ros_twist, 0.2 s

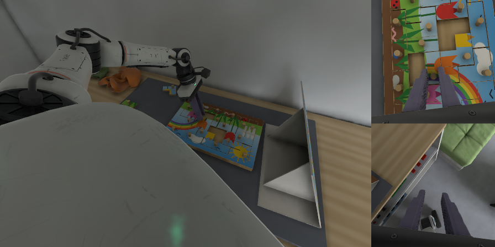R 361 -271 305, 22 -12 -97, -49 -87 0, 34. L 477 467 49, 19 -30 -93, -84 -54 0, 21. Base. Head 55 47. Camera 116 66 571, 39 56 -73, 82 -57 0

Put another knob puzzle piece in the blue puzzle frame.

right_twist: {linear: {x: 0.000, y: 0.000, z: 0.000}, angular: {x: 0.00, y: 0.00, z: 0.00}}
right_gripper: {position: 0.034}
left_twist: {linear: {x: 0.004, y: 0.032, z: 0.077}, angular: {x: -0.03, y: -0.04, z: 0.17}}
left_gripper: {position: 0.021}
cmd_vel: {linear: {x: 0.000, y: 0.000}, angular: {z: 0.00}}
head: {pan: 0.00, tilt: 0.00}
